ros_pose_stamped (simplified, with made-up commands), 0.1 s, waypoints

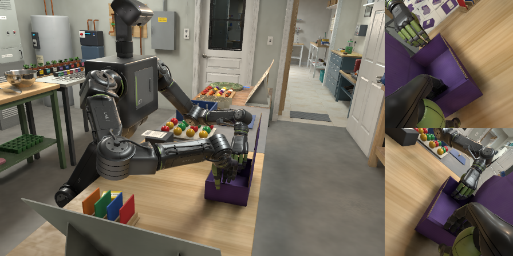R 443 -139 89, 1 8 -100, 3 100 8, 30, tips 15 25 124, 21 69 125, 4 71 125, -13 69 121, -28 71 109. L 457 119 29, 1 0 -100, -4 100 0, 44, tips 15 -21 124, 21 -80 126, 4 -80 125, -13 -80 122, -27 -77 110. Base. Camera 594 -1027 617, -26 90 -34, 96 29 3
right_pose: {position: {x: 0.4433, y: -0.1393, z: 0.0894}, orientation: {x: 0.014, y: 0.999, z: 0.040, w: 0.005}}
right_gripper: {position: 0.0299}
right_thumb: {thumb_x: 0.0149, thumb_y: 0.0253, thumb_z: 0.1242}
right_index: {index_x: 0.0211, index_y: 0.0688, index_z: 0.1254}
right_middle: {middle_x: 0.0039, middle_y: 0.0715, middle_z: 0.1249}
right_ring: {ring_x: -0.0127, ring_y: 0.0693, ring_z: 0.1214}
right_little: {little_x: -0.0275, little_y: 0.0714, little_z: 0.1095}
left_pose: {position: {x: 0.4566, y: 0.1192, z: 0.0293}, orientation: {x: -0.020, y: 1.000, z: 0.001, w: 0.004}}
left_gripper: {position: 0.0438}
left_thumb: {thumb_x: 0.0151, thumb_y: -0.0212, thumb_z: 0.1243}
left_index: {index_x: 0.0212, index_y: -0.0797, index_z: 0.1259}
left_middle: {middle_x: 0.0040, middle_y: -0.0802, middle_z: 0.1254}
left_ring: {ring_x: -0.0127, ring_y: -0.0796, ring_z: 0.1218}
left_little: {little_x: -0.0272, little_y: -0.0768, little_z: 0.1095}
base: {forward: 0.0000, left: 0.0000, turn_left: 0.000}

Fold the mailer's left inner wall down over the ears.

right_pose: {position: {x: 0.4417, y: -0.1398, z: 0.0751}, orientation: {x: 0.013, y: 1.000, z: 0.027, w: -0.003}}
right_gripper: {position: 0.0380}
right_thumb: {thumb_x: 0.0150, thumb_y: 0.0255, thumb_z: 0.1237}
right_index: {index_x: 0.0211, index_y: 0.0686, index_z: 0.1254}
right_middle: {middle_x: 0.0029, middle_y: 0.0853, middle_z: 0.1309}
right_ring: {ring_x: -0.0127, ring_y: 0.0697, ring_z: 0.1214}
right_little: {little_x: -0.0275, little_y: 0.0713, little_z: 0.1094}
left_pose: {position: {x: 0.4571, y: 0.1220, z: 0.0259}, orientation: {x: -0.019, y: 1.000, z: 0.004, w: 0.000}}
left_gripper: {position: 0.0392}
left_thumb: {thumb_x: 0.0151, thumb_y: -0.0254, thumb_z: 0.1244}
left_index: {index_x: 0.0212, index_y: -0.0787, index_z: 0.1259}
left_middle: {middle_x: 0.0040, middle_y: -0.0785, middle_z: 0.1254}
left_ring: {ring_x: -0.0127, ring_y: -0.0785, ring_z: 0.1219}
left_little: {little_x: -0.0272, little_y: -0.0767, little_z: 0.1095}
base: {forward: 0.0001, left: -0.0001, turn_left: -0.001}
